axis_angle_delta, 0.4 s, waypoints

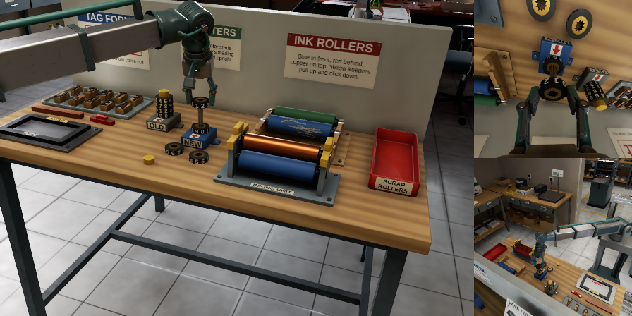R 710 -439 984, 32 6 -94, -20 98 0, 49. Base. Camera -302 -844 1388, 85 25 -47, 30 -95 4

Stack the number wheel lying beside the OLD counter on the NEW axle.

position: 0.2 0.1 -0.6; rotation: -0.72 -0.12 -0.68 0.1; gripper: 3.9
base: 0.0 0.0 0.0
